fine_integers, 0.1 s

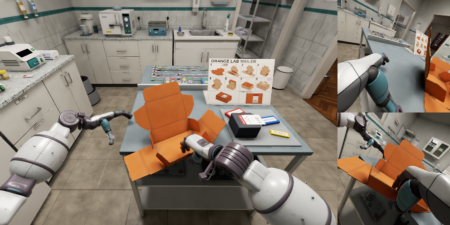R 622 -88 890, 28 15 -95, 84 45 32, 33, tips 22 31 153, 30 85 154, 6 85 155. L 783 234 885, -20 -79 -59, -97 25 0, 119, tips 21 44 130, 30 -160 130, 6 -161 132. Base. Head 0 38. Camera 202 0 1457, 79 0 -62, 0 -100 0
62202,-8802,89010,15156,25321,4127,3306,2156,3143,15317,3004,8478,15446,625,8501,15494,78296,23382,88514,14034,-18173,7226,11900,2142,4440,13012,2977,-15990,13032,603,-16065,13182,0,0,0,9,6645

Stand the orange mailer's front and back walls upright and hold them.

62580,-8537,87736,15124,25271,4185,3324,2166,3107,15324,3002,8529,15448,626,8505,15499,78292,23378,88505,14031,-18169,7229,11900,2150,4451,13012,2971,-15990,13028,608,-16079,13176,0,-16,-1,12,6642
